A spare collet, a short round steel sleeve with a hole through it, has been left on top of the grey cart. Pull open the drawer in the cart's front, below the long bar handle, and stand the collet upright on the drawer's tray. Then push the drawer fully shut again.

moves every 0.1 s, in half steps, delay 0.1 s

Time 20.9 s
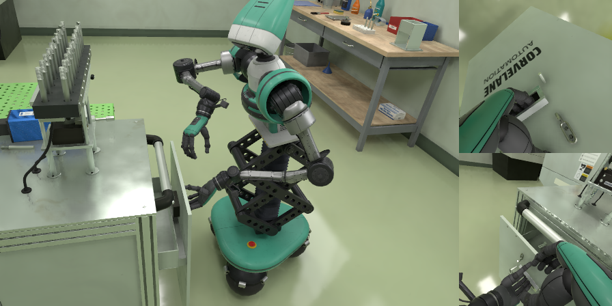C532 R489679537523594475427500432047t515516625i521578626m504578626r488578622l473580610e463639646 L473720519405484472515401505078t515502624i521409626m504408625r487406621l474410608e601680521

L413498476t502494501i500500499
L425498481
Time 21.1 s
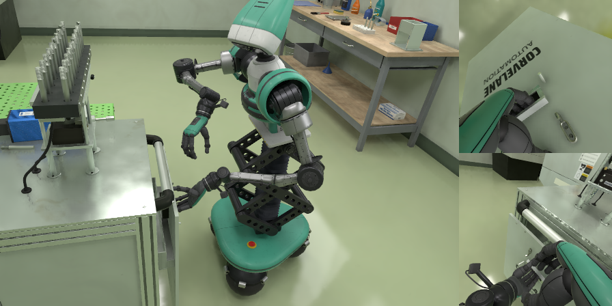C532 R489679537523594475427500432047t515516625i521578626m504578626r488578622l473580610e463639646 L463719517405484472515401506079t515501624i521408625m504407626r487406621l474410608e592684518

L436498483i500500501
L448498487t501494500i500500501m500497499
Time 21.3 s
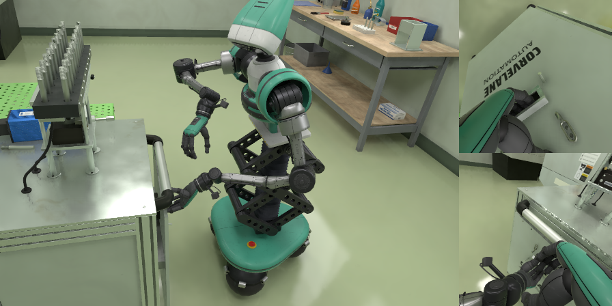C532 R489679537523594475427500432047t515516625i521578626m504578626r488578622l473580610e463639646 L456719515405484472515401506079t516501624i521408625m504407626r488406621l474410608e585686516

L461498490
L471498494t500493500
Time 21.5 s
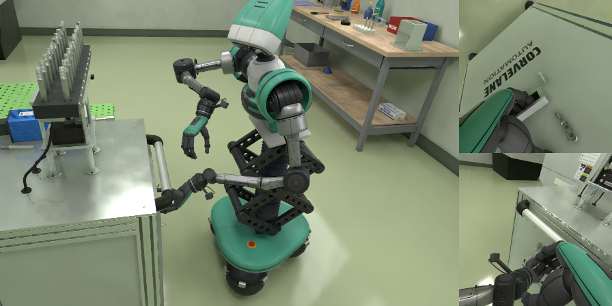C532 R489679537523594475427500432047t515516625i521578626m504578626r488578622l473580610e463639646 L451719513405484472515401506079t516501624i521407626m504407626r487406621l474410608e580687516

L478498495t500493501
L484498497
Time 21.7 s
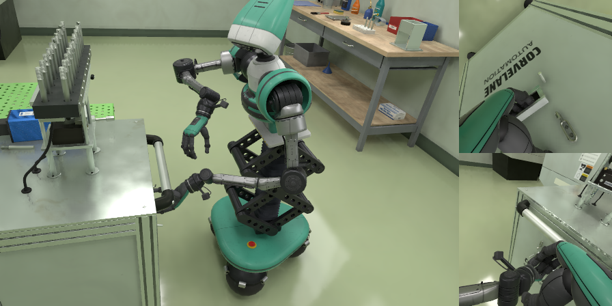C532 R489679537523594475427500432047t515516625i521578626m504578626r488578622l473580610e463639646 L448719513405484472515401505079t516500624i521407626m504406625r487406621l474410608e576688515

L488500498
L491498498
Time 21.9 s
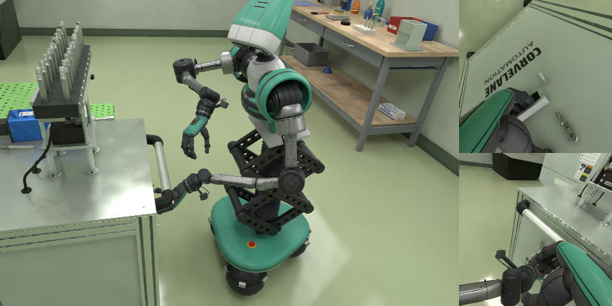C532 R489679537523594475427500432047t515516625i521578626m504578626r488578622l473580610e463639646 L447719512405484472515401505077t516499624i521407626m504407625r487406621l474410608e575688515

L488498498l500508502
L488498498503500497500t499496501m499497500
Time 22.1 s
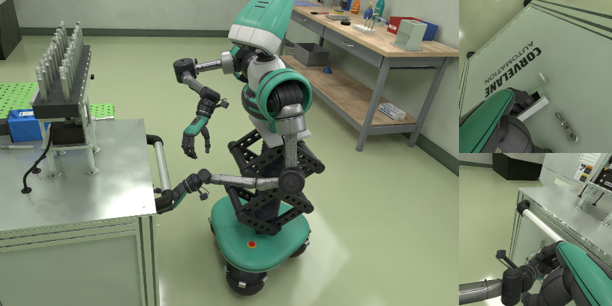C532 R489679537523594475427500432047t515516625i521578626m504578626r488578622l473580610e463639646 L447719512405484473515401505077t516499624i521407626m504407625r487406621l474410608e575688515

Ll499508502
Li500499500
Li500499500m499495500
Ll500507501
L493496499t499501501i500495500m499489499r500495500l501503500
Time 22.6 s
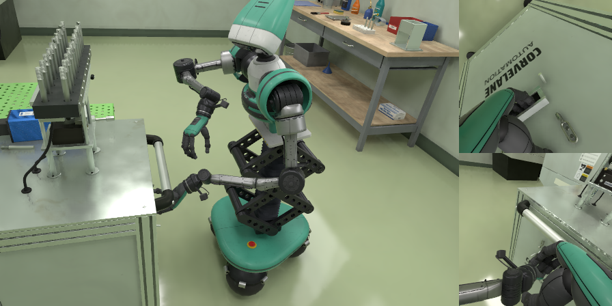C532 R489679537523594475427500432047t515516625i521578626m504578626r488578622l473580610e463639646 L447720512405484472515401505077t515499625i521407626m504408626r487406621l473411609e575688515

L503496503t499502501m499488499l501502500
L522496508t499504500m499487499r500496500e518490489
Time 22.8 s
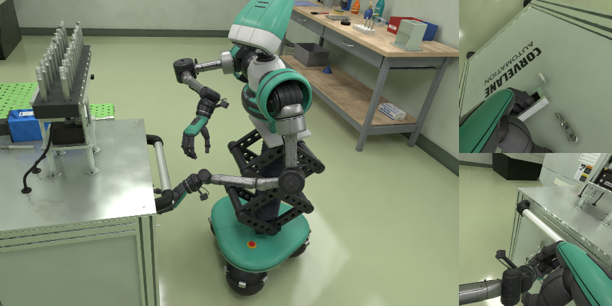C532 R489679537523594475427500432047t515516625i521578626m504578626r488578622l473580610e463639646 L447719512405484473515401505080t515499625i521403626m504406626r487404622l474410608e575688515

L545500518t499504499m500490498
L563502522t500503499m500497499l499500500
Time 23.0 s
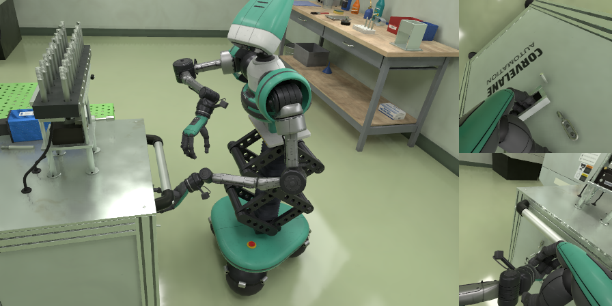C532 R489679537523594475427500432047t515516625i521578626m504578626r488578622l473580610e463639646 L450719514405485473514401505088t515502625i521402626m503396625r487402622l475412608e577687514

L573502528m501505500l499491497
R500498500 L573500531m501506501l498489497
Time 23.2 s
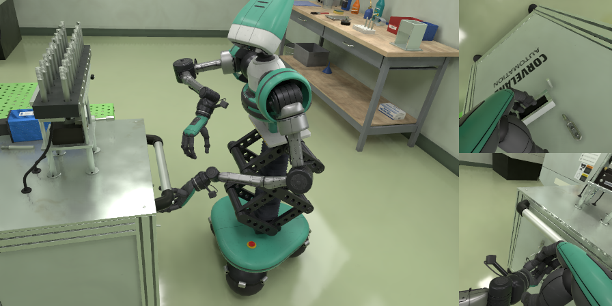C532 R489679537523594475427500432047t515516625i521578626m504578626r488578622l473580610e463639646 L457719516405486472513401504090t514504625i521402626m503395624r487401622l474411608e582686514

L565500526
L545500518l499497499
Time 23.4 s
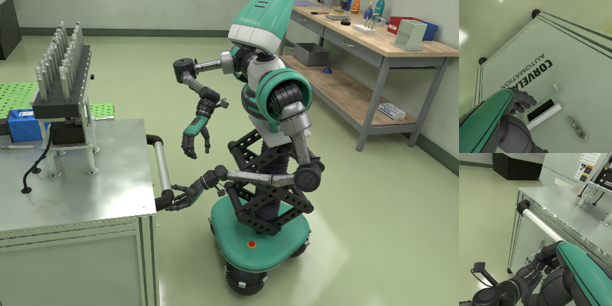C532 R489679537523594475427500432047t515516625i521578626m504578626r488578622l473580610e463639646 L465719519405486473513401504089t514504625i521402626m504400625r487401622l473402606e590684516

R500500500 L521500510
hold
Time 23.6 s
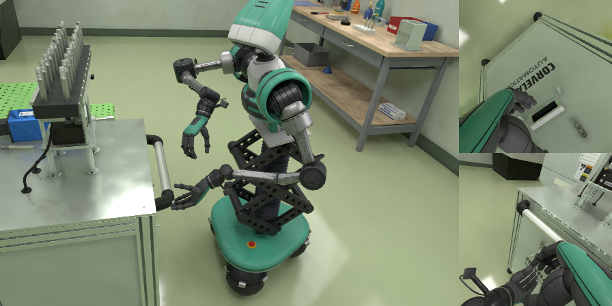C532 R489679537523594475427500432047t515516625i521578626m504578626r488578622l473580610e463639646 L469719521405486472513401504088t514504625i521402626m504401625r487401622l473401605e594682518

hold
hold
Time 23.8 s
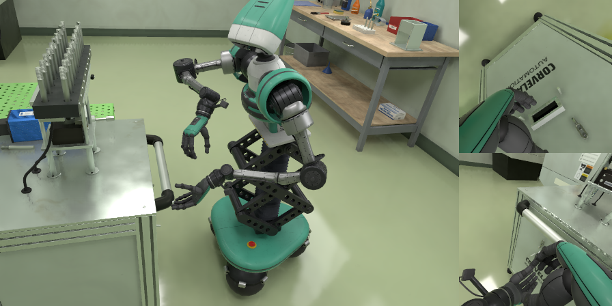C532 R489679537523594475427500432047t515516625i521578626m504578626r488578622l473580610e463639646 L469719521405486472513401504088t514504625i521402626m504401625r487401622l473402605e595682518

hold
hold
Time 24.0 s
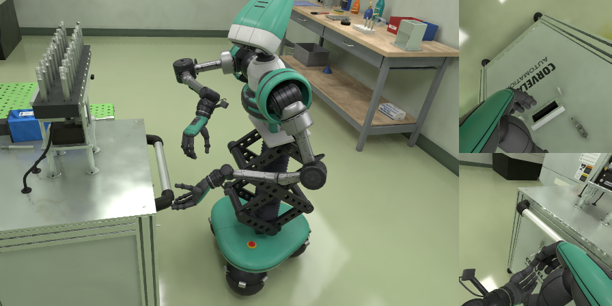C532 R489679537523594475427500432047t515516625i521578626m504578626r488578622l473580610e463639646 L469719521405486472513401504088t514504625i521402626m504401625r487401622l473402605e595682518

hold
hold
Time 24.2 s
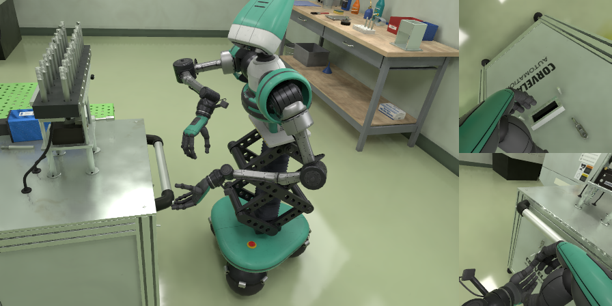C532 R489679537523594475427500432047t515516625i521578626m504578626r488578622l473580610e463639646 L469719521405486472513401504088t514504625i521402626m504401625r487401622l473402605e595682518

hold
hold
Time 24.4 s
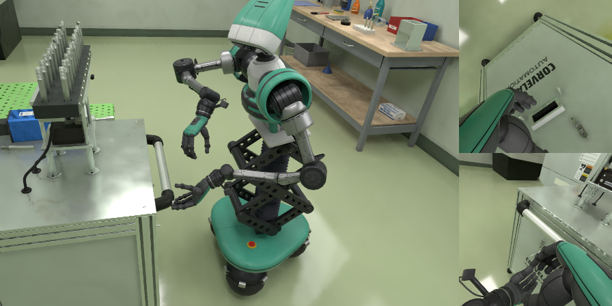C532 R489679537523594475427500432047t515516625i521578626m504578626r488578622l473580610e463639646 L469719521405486472513401504088t514504625i521402626m504401625r487401622l473402605e595682518

done
